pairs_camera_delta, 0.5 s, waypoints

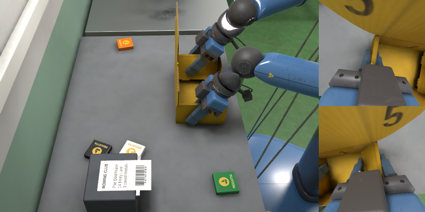R 96 -126 1019, -57 57 59, 2 -71 70, 51. L 90 30 907, -52 59 62, 2 -72 70, 13. Base. Camera 1504, -1 -69 -73

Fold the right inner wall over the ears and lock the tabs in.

R: position x=-4 y=+0 z=+29 rotation rx=+3.1 ry=+1.7 rz=-1.8 grip=-51 | L: position x=-1 y=+1 z=+2 rotation rx=-0.5 ry=-1.1 rz=+1.0 grip=-8
